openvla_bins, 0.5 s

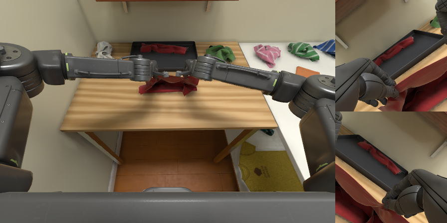R 82 -166 658, -14 35 92, -1 -93 36, 0, tips 12 40 104, 19 43 106, 4 42 107, -10 38 102, -23 40 92. L -53 -161 654, 14 36 92, 1 93 -36, 0, tips 12 -39 105, 18 -45 106, 2 -39 105, -11 -38 102, -23 -40 92. Base. Head 0 57. Camera 1437, 0 -54 -84

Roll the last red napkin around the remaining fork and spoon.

128 160 130 136 128 128 0 128 128 128 128 128 128 128 128 128 128 128 128 128 128 128 128 159 131 137 128 128 1 128 128 128 128 128 128 128 128 128 128 128 128 128 128 128 128 128 128 128 128
